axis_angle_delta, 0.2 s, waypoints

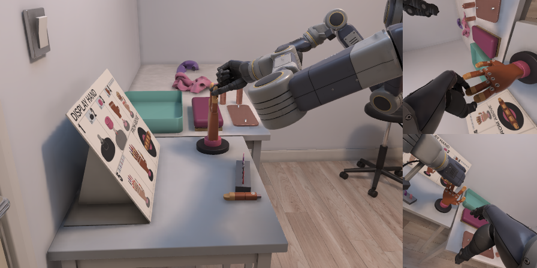R 402 -302 220, 19 5 -98, 95 25 19, 96, tips 15 -12 123, 21 106 124, 4 106 125, -13 107 122, -28 104 102. L 575 -111 204, 81 35 -47, -40 92 -1, 14, tips 13 -28 124, 15 -70 126, 6 -44 73, -10 -40 65, -22 -39 59. Base. Camera 272 883 494, 30 -87 -38, -94 -33 0

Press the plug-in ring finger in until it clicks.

right position: -0.2 0.0 0.1; rotation: -0.08 -0.99 -0.07 0.1
left position: -0.2 0.0 -0.2; rotation: 0.41 0.45 -0.79 0.8; gripper: 1.1; thumb: 0.1 -0.1 0.0; index: 0.1 0.7 -0.2; middle: 0.0 0.0 0.1; ring: 0.0 0.0 0.0; little: 0.0 0.0 0.0
base: 0.0 0.0 0.0
